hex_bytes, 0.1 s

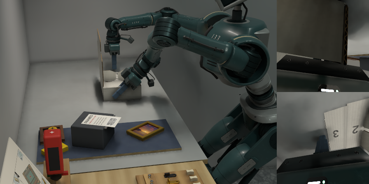R -126 680 2014, 0 100 -4, 16 -4 -99, 0. L -102 678 1650, -71 70 -11, 15 0 -99, 9. Base. Camera 1505, 0 38 93, 100 1 0

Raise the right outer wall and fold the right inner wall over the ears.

7FB7FF81881A801800FF0800800800800800800FF8800800800
